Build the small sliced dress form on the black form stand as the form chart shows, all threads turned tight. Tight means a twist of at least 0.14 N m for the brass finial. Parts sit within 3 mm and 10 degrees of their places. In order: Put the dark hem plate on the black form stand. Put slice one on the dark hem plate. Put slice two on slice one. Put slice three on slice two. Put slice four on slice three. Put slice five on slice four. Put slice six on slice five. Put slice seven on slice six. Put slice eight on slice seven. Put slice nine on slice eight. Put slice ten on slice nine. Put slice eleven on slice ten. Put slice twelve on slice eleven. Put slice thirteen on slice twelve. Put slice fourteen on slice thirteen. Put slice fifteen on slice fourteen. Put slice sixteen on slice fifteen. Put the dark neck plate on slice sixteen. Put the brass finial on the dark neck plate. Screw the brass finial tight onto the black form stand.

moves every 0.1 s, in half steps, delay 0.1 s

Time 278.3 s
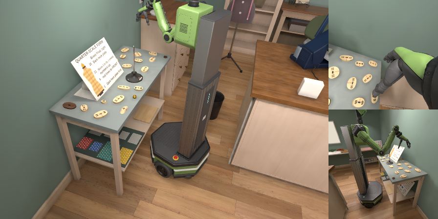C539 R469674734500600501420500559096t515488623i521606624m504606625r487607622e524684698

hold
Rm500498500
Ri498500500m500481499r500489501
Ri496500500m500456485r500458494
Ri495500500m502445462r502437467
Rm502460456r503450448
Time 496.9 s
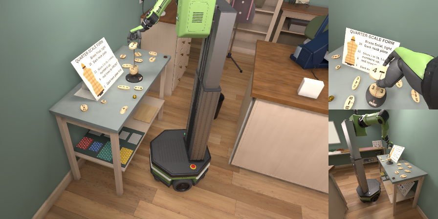C539 R458686655487591461404499529032t514514624i515578625m506545563r490543555e527603716

R499510502493498502500
R499510502493498502500
R501510503495498502500
R501512503494500504500
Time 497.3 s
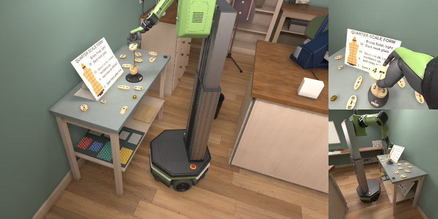C539 R458688655487589456404500528032t514514624i515578625m506545563r490543555e531607716

R499512502496500505500
R499508502496500505500
hold
R497502501
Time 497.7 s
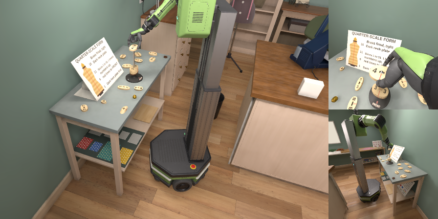C539 R458690656485587453404498528033t514514624i515578625m506545563r490543555e536612715

hold
hold
R500502500
R500510500e503512499
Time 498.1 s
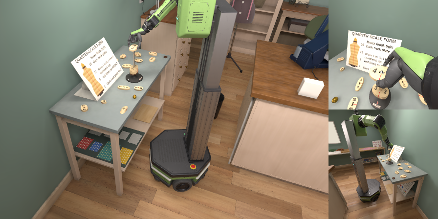C539 R458690656485587453404498527033t514513624i515578625m506545563r490543555e536612715

R498522499e503522499
R498534499e500534500
R498546499e504546500
R498556499e512558496
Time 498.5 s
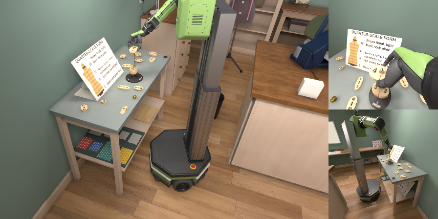C539 R458695656484587453404497527033t514513624i515578625m506545563r490543555e537619715

R498558499e514562497
R498554499e510556497
R496554499e505552498
R496552499e503548499
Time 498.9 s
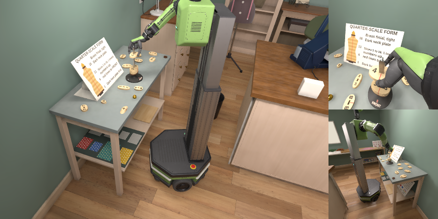C539 R459706656484587453404497527033t515514624i515578625m506545563r490543555e539631715

R496550499e502548501
R496550499e502548501
R496552499e502548501
R496550499e500546500
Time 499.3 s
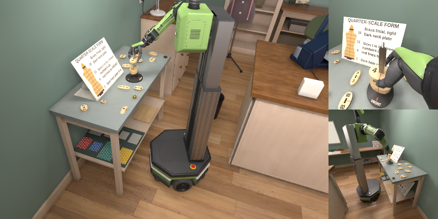C539 R459716656484587453404497527033t515514624i515578625m506545563r490543555e539641715

R496550499e500546500
R497548497e497544501
R497542497e489534502
R497528497e486520503
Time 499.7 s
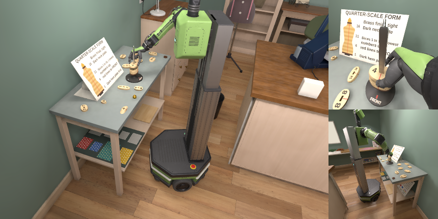C539 R459726656484587453404497527033t515514624i515578625m506545563r490543555e537650715

R498512499
hold
hold
hold
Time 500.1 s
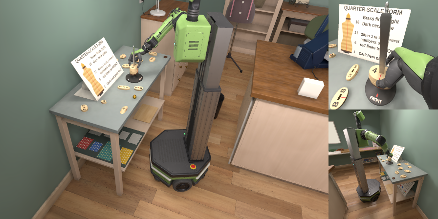C539 R458728656485587454404498528033t515513624i515578625m506545563r490543555e536651715

hold
R500502500t499507499i501494499
R498502499499500502500t500501500i500499500
Rt500499500i500501500
R499498502501500498500t500498500i500503500
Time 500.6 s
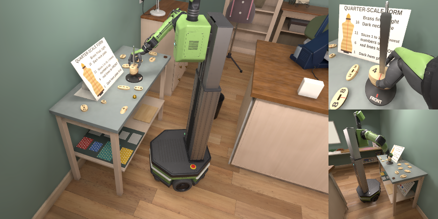C539 R458729656484587453404497528035t515512624i515579625m506545563r490543555e537651715

R501492503508504497500t500497500i500504500
R501486503513508494500t500494500i500508500m500499502r500499502
R504476506519512495500t500490500i500511500m500499506r500499505
R505468508523516496500t500493500i500508500m500498507r500499506
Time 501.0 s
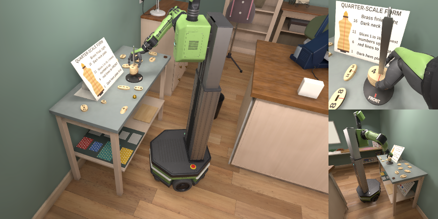C539 R459726657485591461405498532045t515505624i515587625m506544565r490542558e531645716

R508462512526520499500t500497500m500500506r500499505
R509462516523522502500m500500505r500499505
R509478516512520502500m500501504r500499504
R507498516502516501500
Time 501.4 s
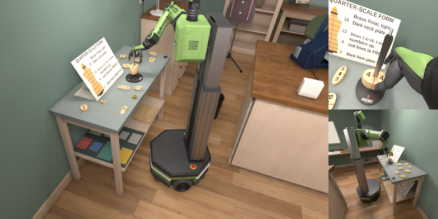C539 R460719660480595477411492545050t515502624i515591625m506543573r490541564e526641716

R505506510498510499500
Rr500500501
hold
R500500500
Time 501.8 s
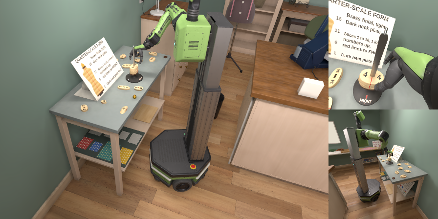C539 R460720662479595477413493549050t515502624i515591625m506544574r490540566e527642716

hold
R500490500e496486500
R500474500e498472499
R500458500e494454500
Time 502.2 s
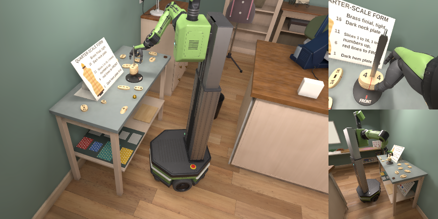C539 R460718662479595477413493549050t515502624i515591625m506544574r490540566e526638716

R500448500e489442500
R500442500e484438498
R502446501e490444498
R502456501e504458500
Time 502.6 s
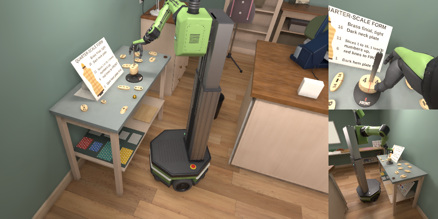C539 R460707661479595478413492549050t515502624i515591625m506544574r490540566e524626716

R501470503e523480502
hold
hold
hold
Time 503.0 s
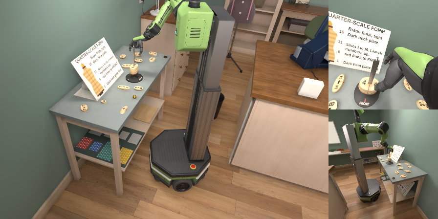C539 R461703662479595477413493549050t515502624i515591625m506544574r490540566e527624716

hold
hold
R502516516496508499500
R504536538495518496500
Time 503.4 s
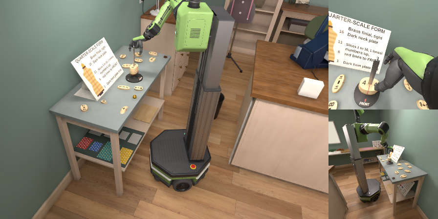C539 R460704663479595477414493550050t515502624i515591625m506544574r490540566e527624716

R508556563491528495500
R508564578491534495500
R512564586493536495500
R516560590494538498500
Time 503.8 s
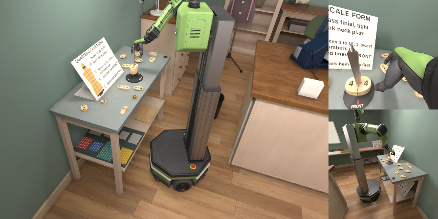C539 R462716678478595476427500568050t515502624i515591625m506544574r490540566e533629716

R520556592494538498500
R524552593494538498500
R526546594497538501500
R528544594499538502500
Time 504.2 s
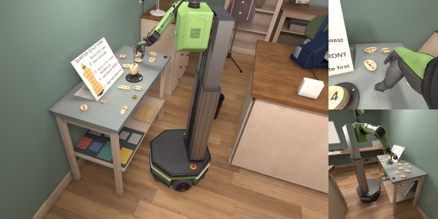C539 R466727697472594480448503585050t515502624i515591625m506544574r490540566e539633715

R534540595499538502500
R538536596499538504500
R540532595500538504500
R543530594502538505500
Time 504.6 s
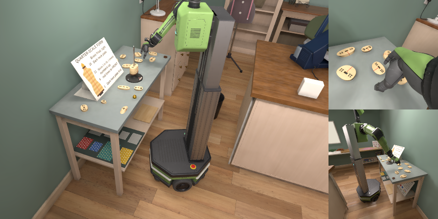C539 R473735717465593487473503596050t515502624i515591625m506544574r490540566e544636715

R547526594502538505500
R550522592503538508500
R554518592506538507500
R558516589505538508500
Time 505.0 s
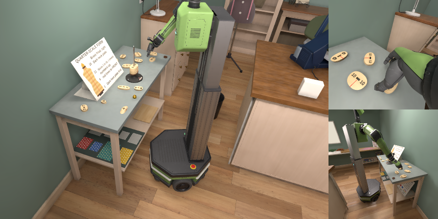C539 R483740737459591499500501600050t515502624i515591625m506544574r490540566e549640713

R558512587505536508500
R560508583507536509500
R551504567506530507500
R538502547504522506500
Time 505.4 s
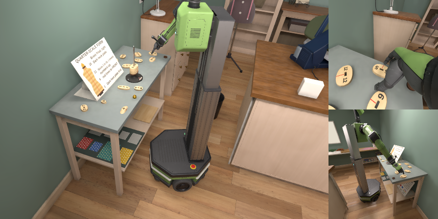C539 R494742755455588513524498597050t515502624i515591625m506544574r490540566e552643712

R520500525503512503500
hold
hold
R499500497
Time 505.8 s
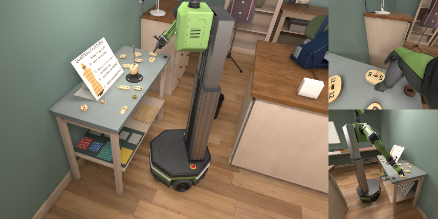C539 R497742758454587517529497596050t515502624i515591625m506544574r490540566e553643711

hold
R497504501
R494508504
R491514507
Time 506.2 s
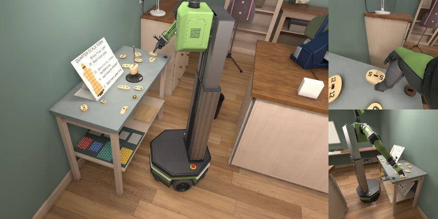C539 R496743758454587517529497596050t515502624i515591625m506544574r490540566e553645711

R487518506
R487520506
R485522505
R486524503
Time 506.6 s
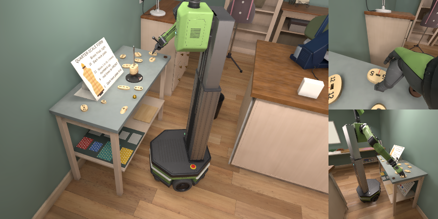C539 R494747760454587516529497596050t515502624i515591625m506544574r490540566e554653707

R487524501497502501500
R489520502
R491514501
R496508500
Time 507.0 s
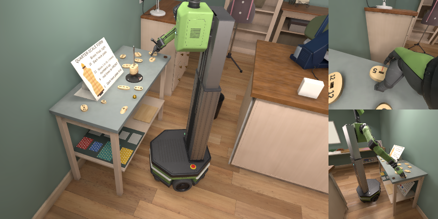C539 R491752760454587516530499595050t515502624i515591625m506544574r490540566e552659704

hold
hold
hold
Rt499505500i500496500
Rt499513500i500488500
